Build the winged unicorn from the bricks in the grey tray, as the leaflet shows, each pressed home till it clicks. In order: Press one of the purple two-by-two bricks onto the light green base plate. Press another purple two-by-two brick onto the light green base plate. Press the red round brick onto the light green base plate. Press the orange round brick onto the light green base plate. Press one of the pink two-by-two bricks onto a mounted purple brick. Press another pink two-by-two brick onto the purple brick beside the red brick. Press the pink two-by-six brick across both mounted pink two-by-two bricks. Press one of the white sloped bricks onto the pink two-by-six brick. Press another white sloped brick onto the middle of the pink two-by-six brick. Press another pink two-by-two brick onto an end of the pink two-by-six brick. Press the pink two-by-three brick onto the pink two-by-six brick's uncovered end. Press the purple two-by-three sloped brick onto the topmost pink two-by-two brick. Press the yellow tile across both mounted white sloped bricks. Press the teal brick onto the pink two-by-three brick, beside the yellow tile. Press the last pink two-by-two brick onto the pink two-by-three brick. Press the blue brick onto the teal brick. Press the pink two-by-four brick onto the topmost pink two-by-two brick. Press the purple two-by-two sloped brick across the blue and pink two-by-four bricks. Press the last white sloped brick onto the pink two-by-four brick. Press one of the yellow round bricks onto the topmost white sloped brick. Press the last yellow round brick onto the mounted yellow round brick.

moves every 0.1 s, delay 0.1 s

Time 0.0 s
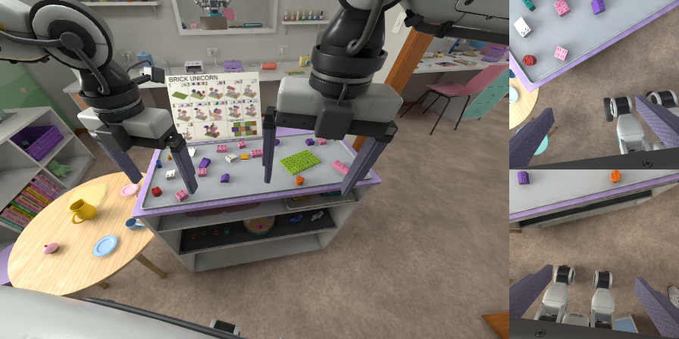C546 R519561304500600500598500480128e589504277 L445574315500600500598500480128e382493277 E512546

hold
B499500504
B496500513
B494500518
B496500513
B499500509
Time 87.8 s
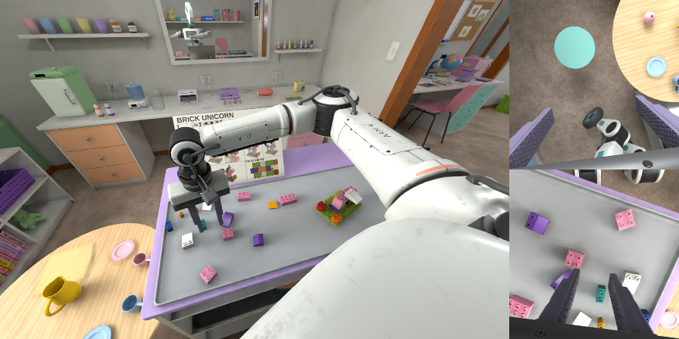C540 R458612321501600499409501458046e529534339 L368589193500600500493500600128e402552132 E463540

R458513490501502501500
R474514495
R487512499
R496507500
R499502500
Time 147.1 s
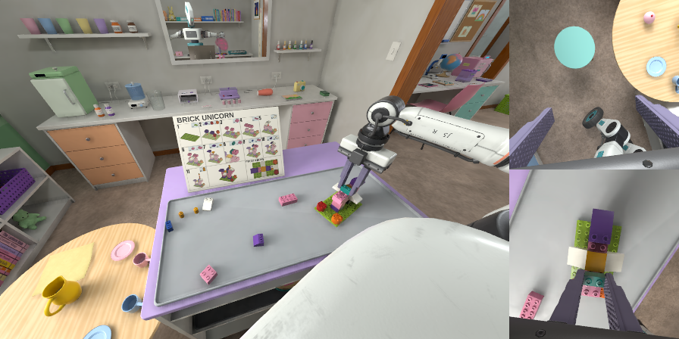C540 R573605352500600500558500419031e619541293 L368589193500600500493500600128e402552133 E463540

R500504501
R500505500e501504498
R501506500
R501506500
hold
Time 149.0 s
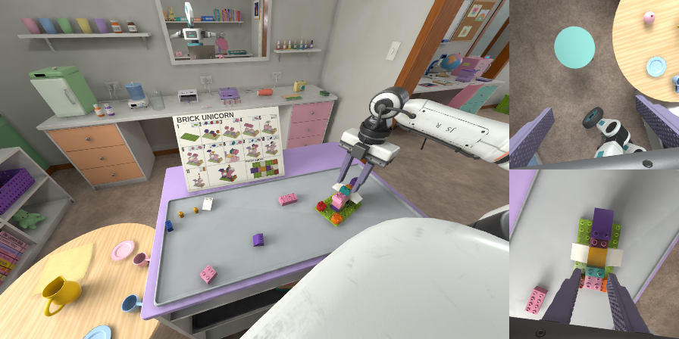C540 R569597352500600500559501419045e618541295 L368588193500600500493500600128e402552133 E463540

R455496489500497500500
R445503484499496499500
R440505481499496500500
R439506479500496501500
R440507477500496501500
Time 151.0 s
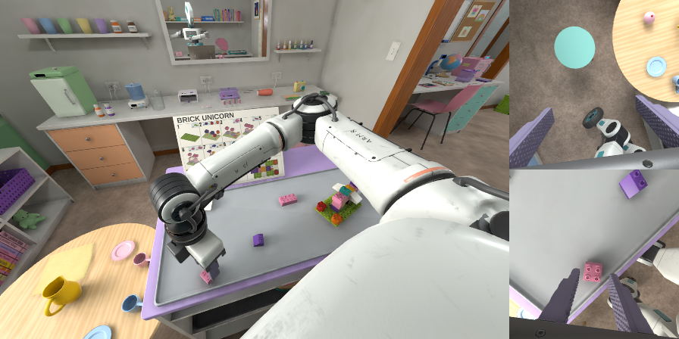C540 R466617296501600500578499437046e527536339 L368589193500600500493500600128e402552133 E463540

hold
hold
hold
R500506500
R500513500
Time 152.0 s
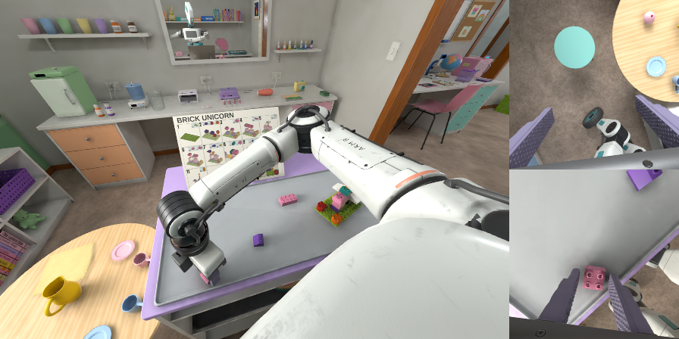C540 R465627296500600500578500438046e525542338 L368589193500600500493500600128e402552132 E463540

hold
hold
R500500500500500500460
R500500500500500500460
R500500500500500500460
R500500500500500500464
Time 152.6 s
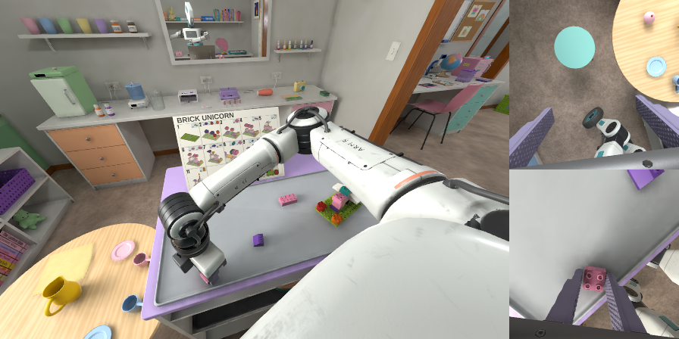C540 R465627296500600500578500438031e525542338 L368589193500600500493500600128e402552132 E463540

hold
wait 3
R501490501
R504480504
R512471512500501500500
R522467521500502500500e533478507 Le500501500
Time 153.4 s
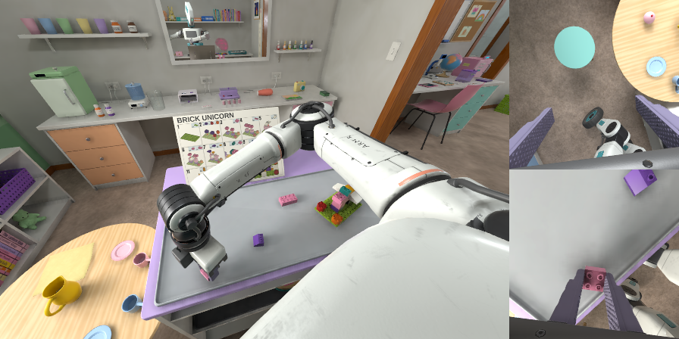C540 R468620298500600500578500437031e529538339 L368589193500600500493500600128e402552133 E463540

R534472530500503500500e549480507
R543480536500504499500
R549485539500504499500
R552486539500504499500
R554488536500505499500
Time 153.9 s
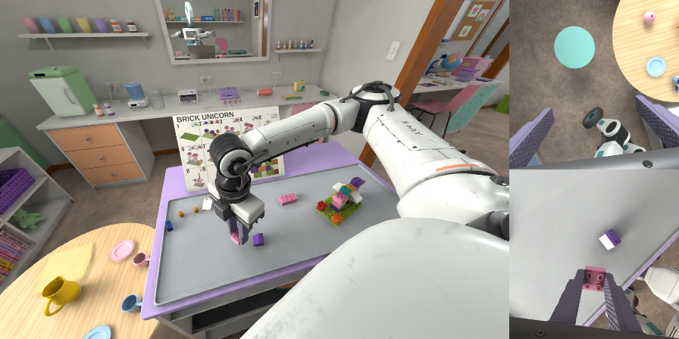C540 R491607317499600500573500432031e563531339 L368588193500600500493500600128e402552133 E463540

R554488534500505499500e564497479
R555489533500504499500
R556490531501504499500
R558491528501504499500
R559491527500505499500
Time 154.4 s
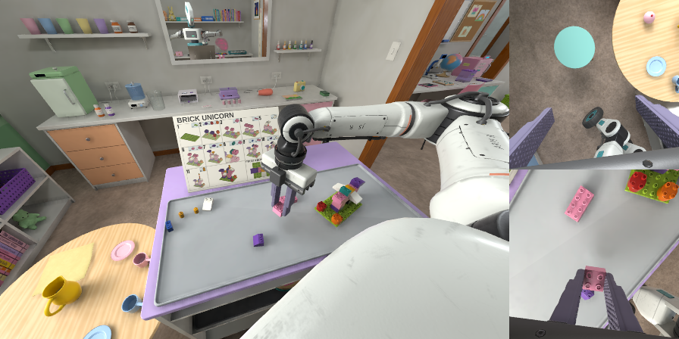C540 R518602333499600500568501427031e591533328 L368589193500600500493500600128e402552133 E463540

R560491525500505499500
R561492523500504499500
R562493520501504498500
R561494518501504498500e523512463
R554496514500504499500
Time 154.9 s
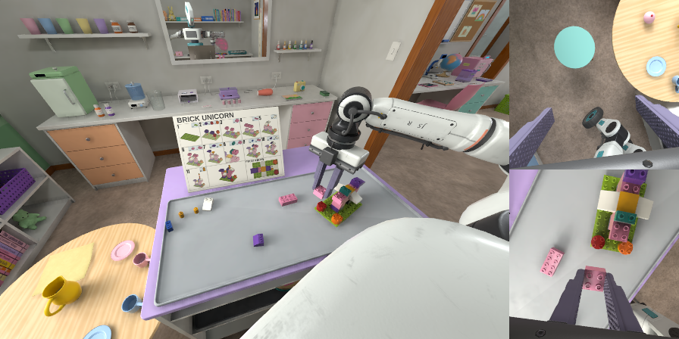C540 R551598345499600500562501421031e612538305 L368589193500600500493500600128e402552133 E463540

R543498510500503499500
R527503507
R514507503500501499500
R505506501
R501502501
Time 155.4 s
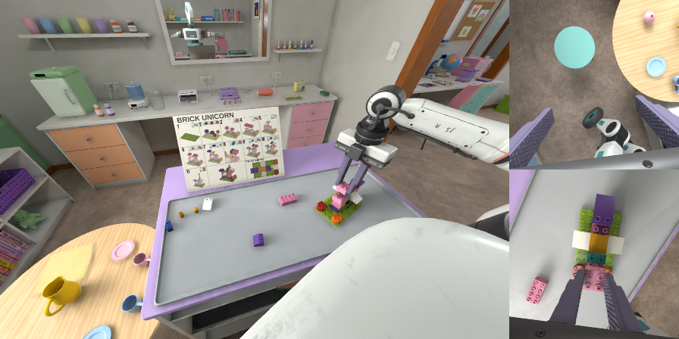C540 R568599348500600500559500419031e618541294 L368589193500600500493500600128e402552133 E463540

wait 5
R499500500
hold
hold
hold
R500502500
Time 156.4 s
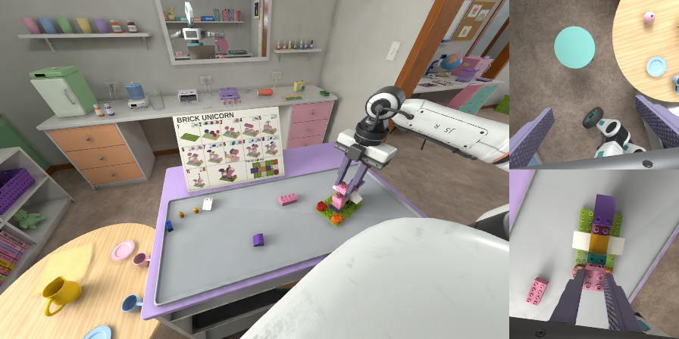C540 R567599349500600500559500419031e618541294 L368589193500600500493500600128e402552133 E463540

R501505500
R501509500
R501511500
R501510500
R501508500
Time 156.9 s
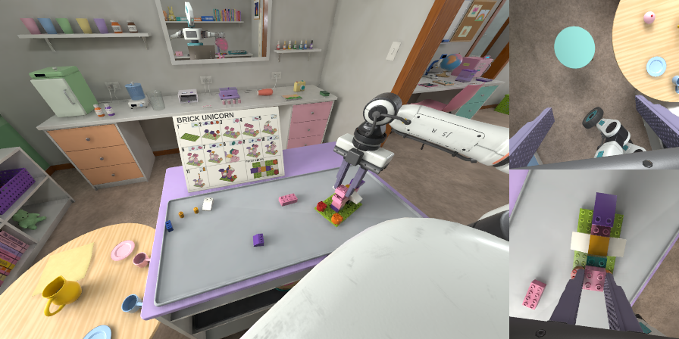C540 R568603349500600500559500419031e618541294 L368589193500600500493500600128e402552133 E463540

R500506501
R501506501
R502506501
R503506501
R503508501e500504499
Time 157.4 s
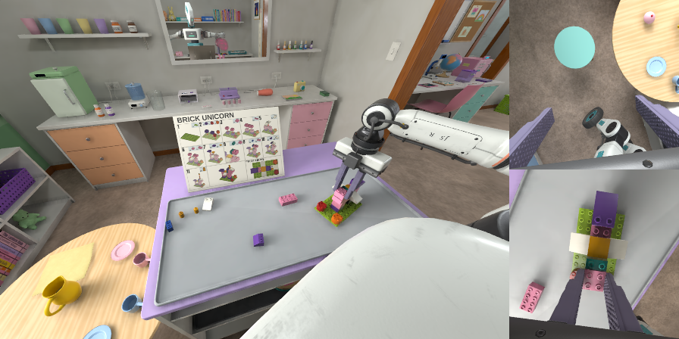C540 R568606349499600500559500419031e619541294 L368589193500600501493499600128e402552133 E463540

R504510501
hold
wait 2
R502504501
R500502500500500499510
R500501500
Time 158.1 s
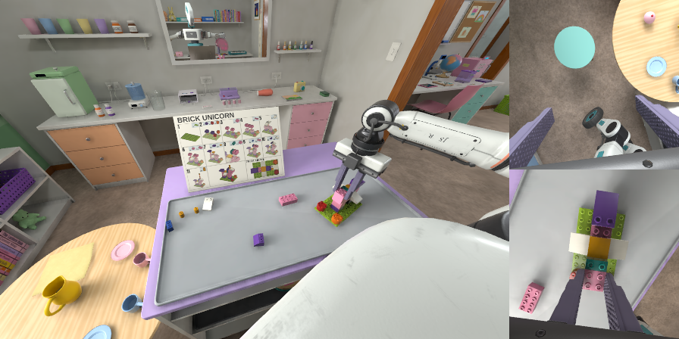C540 R568606349499600500559500419031e619542294 L368589193500600500493500600128e402552133 E463540

hold
hold
hold
hold
R499490500
R498480500500500500505
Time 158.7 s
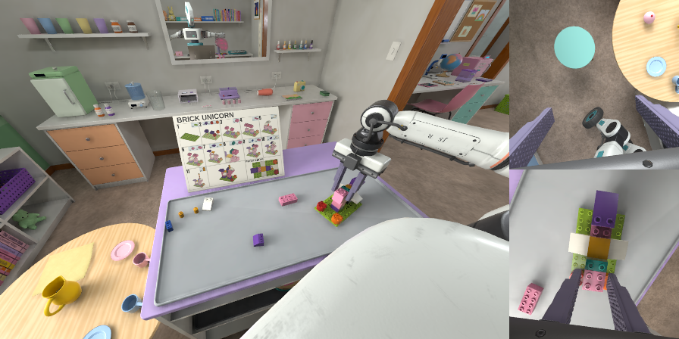C540 R568606349500600500559500419041e618541294 L368588193500600500493500600128e402552133 E463540

R492476499
R482479498
R466487496500501500500
R452496494
R442502493
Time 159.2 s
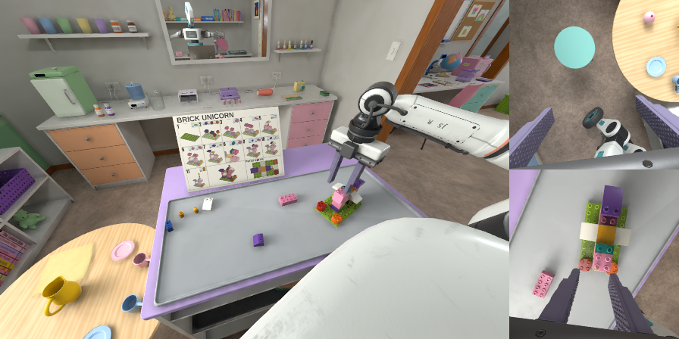C540 R557596348500600500558500419046e614539303 L368588193500600500493500600128e402552133 E463540

R436504493
R434505492500501500500
R433506492e456487543
R433507492500501501500e451486540
R434506493
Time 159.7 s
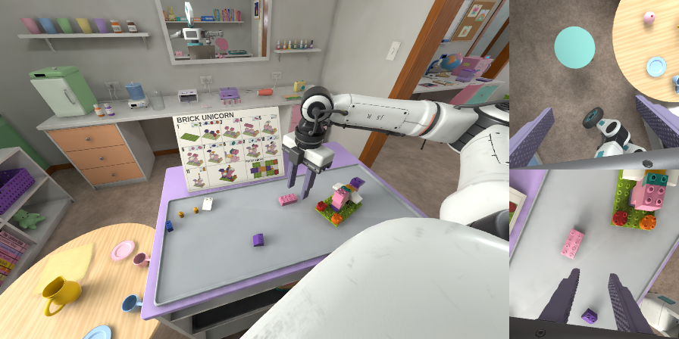C540 R525598344501600500557499418046e597534323 L368589193500600500493500600128e402552133 E463540

R434507493500501501500
R434508493
R433509493500501502500
R433509493
R434509493500501501500e434498507
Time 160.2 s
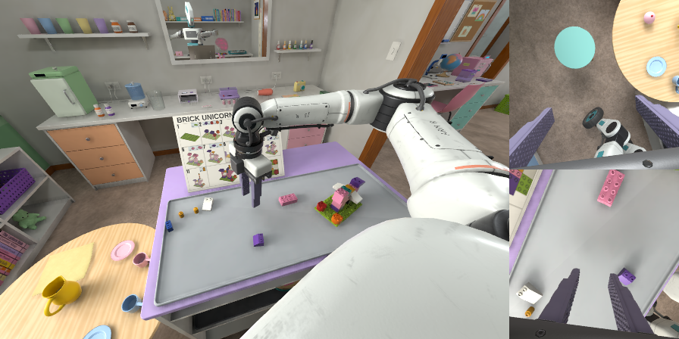C540 R485603339501600500556499417046e556530340 L368588193500600500493500600128e402552133 E463540

R434510493
R433510494501501501500
R433511494
R434511494501501501500
R436512495
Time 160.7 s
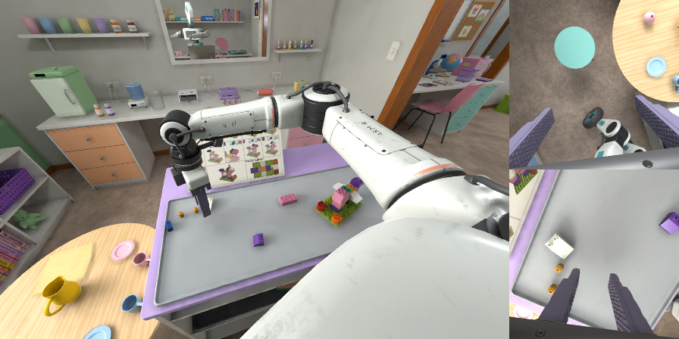C540 R453608335501600499555499416046e527532338 L368588193500600500493500600128e402552133 E463540

R444515496501501502500
R455517497
R472515500501501501500
R486513502
R495507503
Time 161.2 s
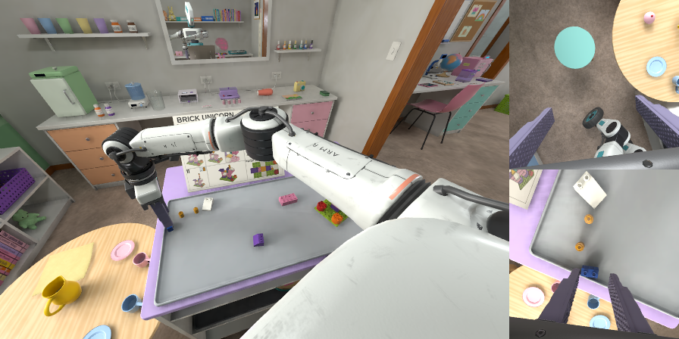C540 R426616331501600499553499415046e500539325 L368588193500600500493500600128e402552133 E463540

hold
R500500502
hold
R500501501
R500507501
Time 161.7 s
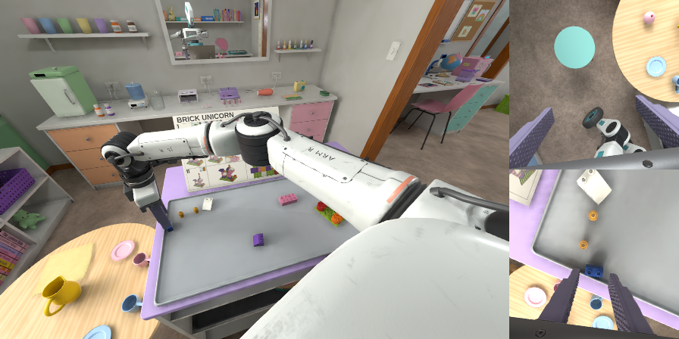C540 R425618332500600500553500415046e499540324 L368588193500600500493500600128e402552133 E463540

R500513501
R500517501
R500517500
R500514500
R500508501
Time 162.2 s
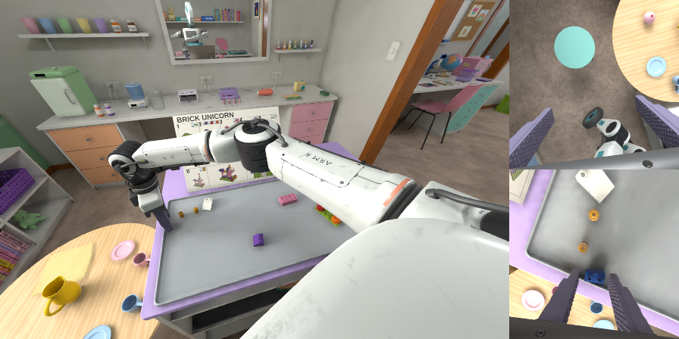C540 R425625332500600500553500415046e498544323 L368588193500600500493500600128e402552133 E463540

R500504500
hold
hold
R500500500500500500460
R500500500500500500460
R500500500500500500460
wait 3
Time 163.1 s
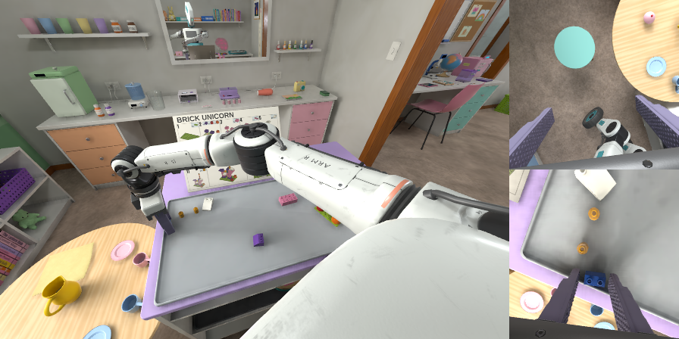C540 R425627332500600500553500415046e498545323 L368588193500600500493500600128e402552133 E463540

hold
R500500500500500500462
hold
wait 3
R502491500
R506480501
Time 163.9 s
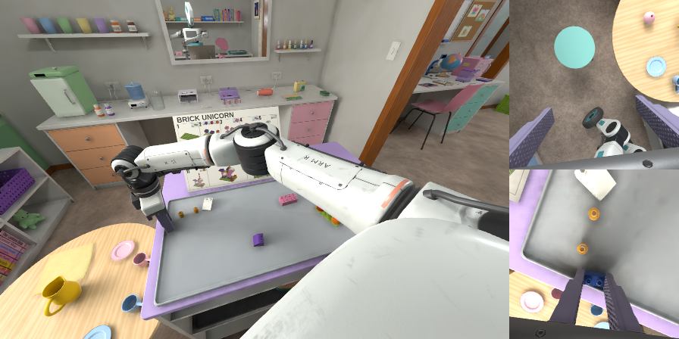C540 R425627332500600500553500415031e498545323 L368588193500600500493500600128e402552133 E463540

R517471503
R530468505499499500500
R546473507
R558481508
R565485508
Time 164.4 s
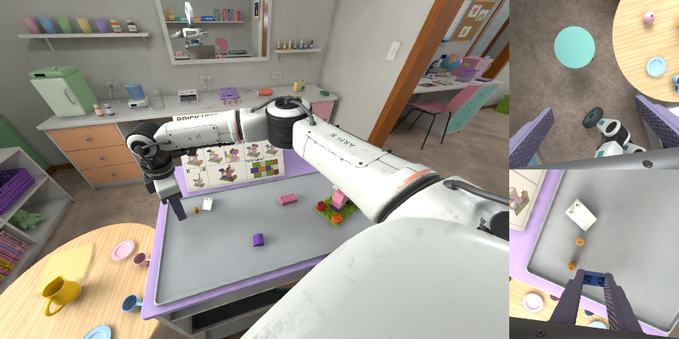C540 R441612335499600501554501416031e513536333 L368588193500600500493500600128e402552133 E463540

R566486509499499499500e564486516
R567487509
R567488508
R567488509499499499500
R567488509
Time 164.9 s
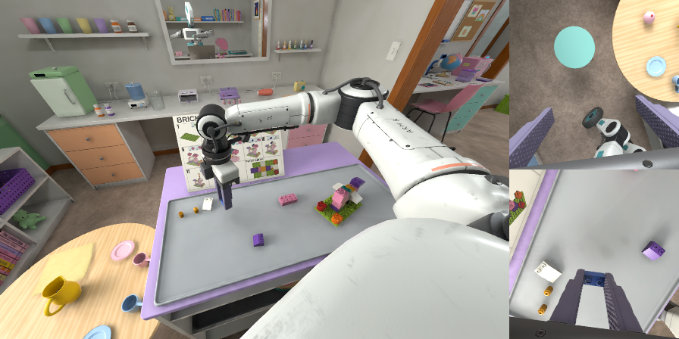C540 R480604340499600500555501416031e556530340 L368588193500600500493500600128e402552133 E463540

R567490509500499499500
R567490509500499498500
R567490509499499498500
R566491510499499499500
R566491510500499499500
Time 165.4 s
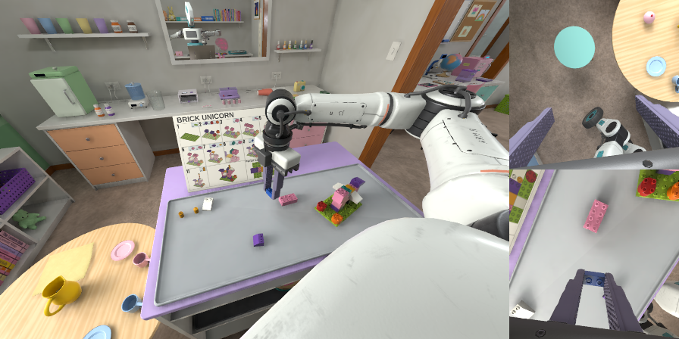C540 R516598345499600500556501417031e590532328 L368588193500600500493500600128e402552133 E463540

R567492509500499499500
R567492509
R567493510500499499500
R567495510
R564497509500499499500e522514463
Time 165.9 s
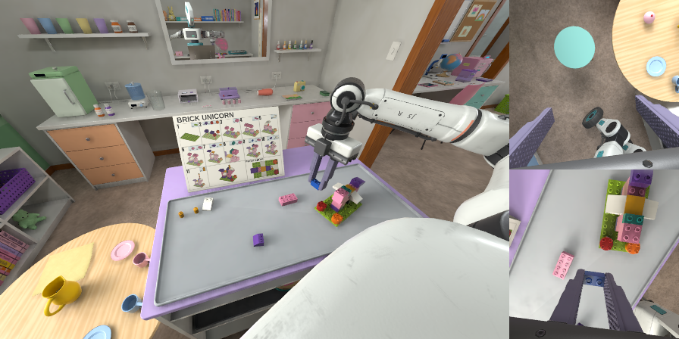C540 R552594350499600500558501418031e612538305 L368588193500600500493500600128e402552133 E463540

R556501508
R545506506
R529509504
R514509502
R505506501500499499500
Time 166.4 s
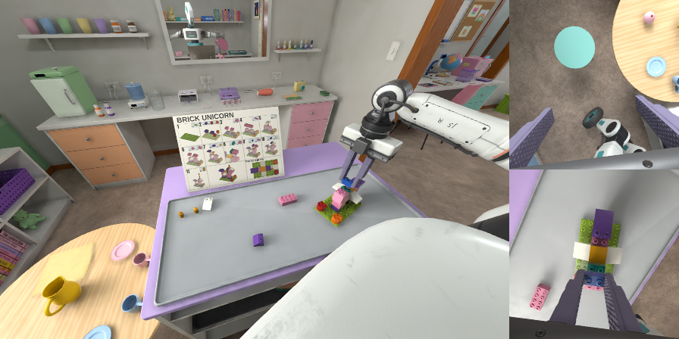C540 R572597352499600500558501419031e618542294 L368589193500600500493500600128e402552133 E463540

hold
hold
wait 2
R500502501500501500500
R501504501
R501505500
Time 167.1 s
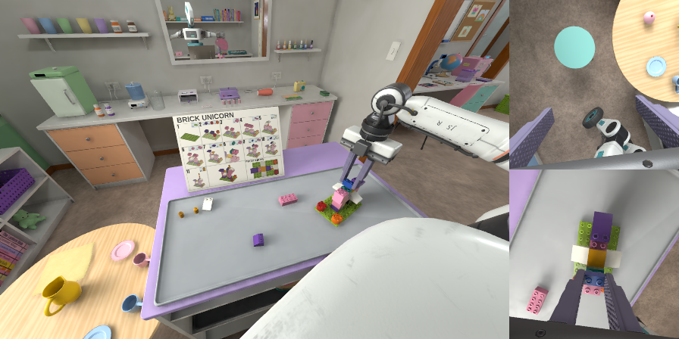C540 R573599353500600500558500419031e618542294 L368589193500600500493500600128e402552133 E463540

R500505500
R500505500
R500504500
R500504500
R501506500
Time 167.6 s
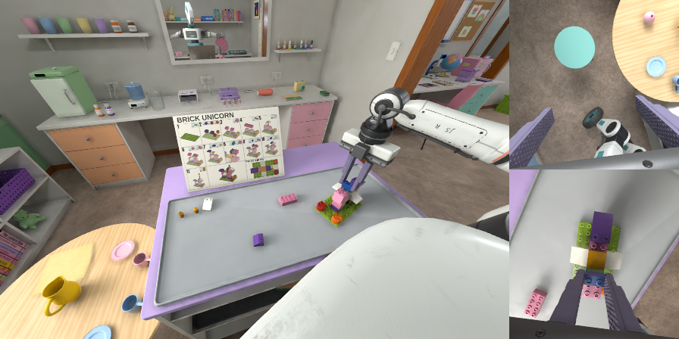C540 R573600353500600500558500419031e618542294 L368589193500600500493500600128e402552133 E463540

R501507500
R501509500
hold
hold
R501504500
R500500500
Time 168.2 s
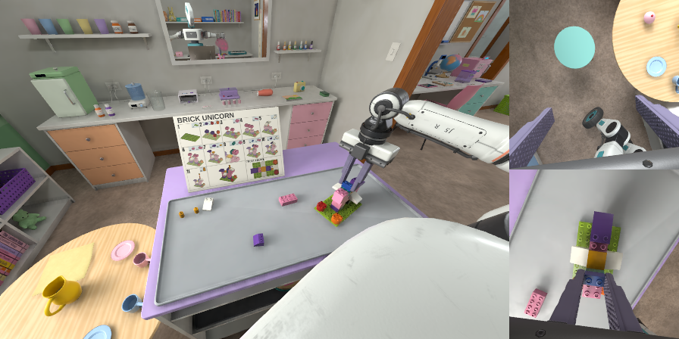C540 R573600353500600500558500419031e619542294 L368589193500600501493499600128e402552133 E463540

R500498500
R500498499
hold
hold
R500502500
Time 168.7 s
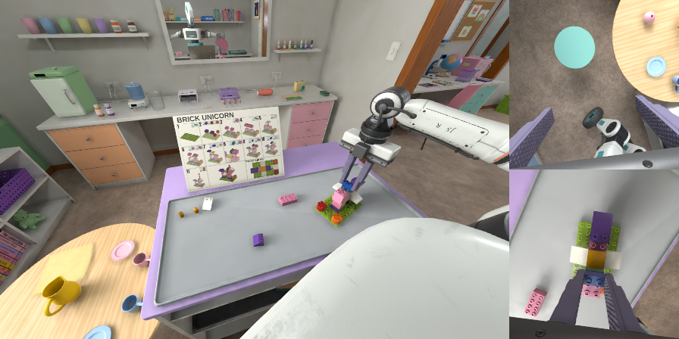C540 R573600353500600500558500419031e619542293 L368588193500600500493500600128e402552133 E463540

R500503500
R500504500
R501505500
R501506500
R501506500
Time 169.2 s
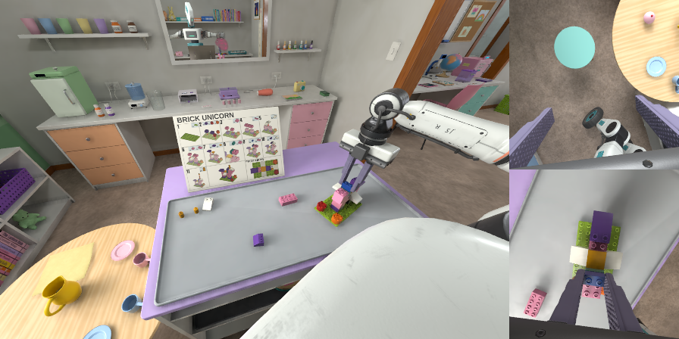C540 R573601353500600500558500419031e619542293 L368589193500600500493500600128e402552133 E463540

R501505500
hold
hold
R501503501
R500501501500500500510
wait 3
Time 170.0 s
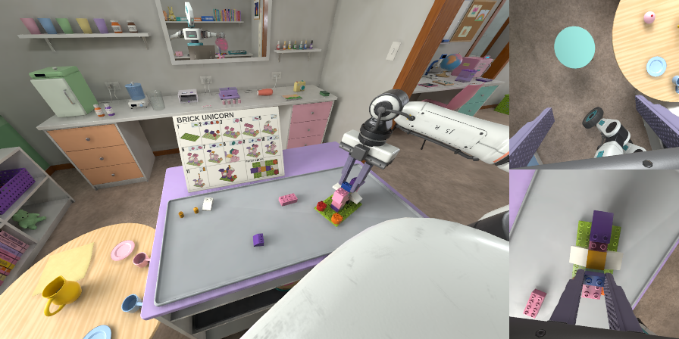C540 R573602353500600500558500419041e619541293 L368589193500600500493500600128e402552133 E463540

hold
hold
R500490500e498503503
R499480500500501500505e498502504
R492476502500502500500e495499511
R483480503500503500500
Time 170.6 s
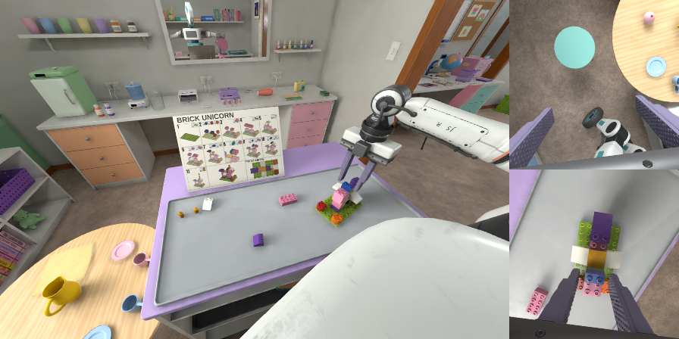C540 R572596353500600500558500418046e618542295 L368589193500600500493500600128e402552133 E463540

R467495507500507500500
R452513511499510500500
R442532513499512500500
R439544514500513500500
R445545512501512500500
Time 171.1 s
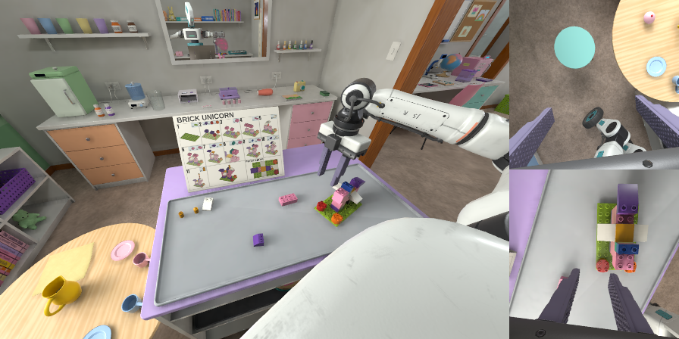C540 R549602358500600499543499410046e606536314 L368588193500600500493500600128e402552133 E463540

R455540509501509501500
R471529506501506501500
R485518504501503501500
R495508502
hold
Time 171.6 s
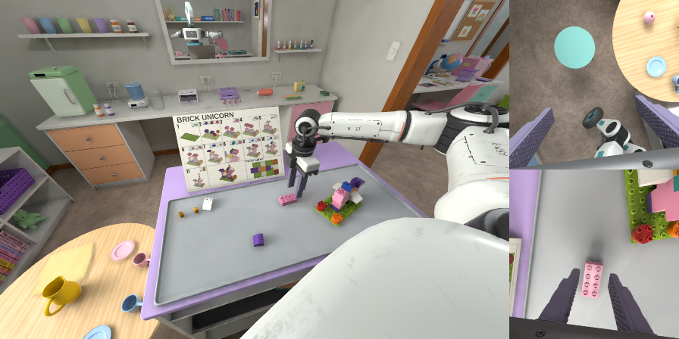C540 R532618362501600500532500405046e595537324 L368588193500600500493500600128e402552133 E463540

hold
hold
hold
R499507500
R499514500
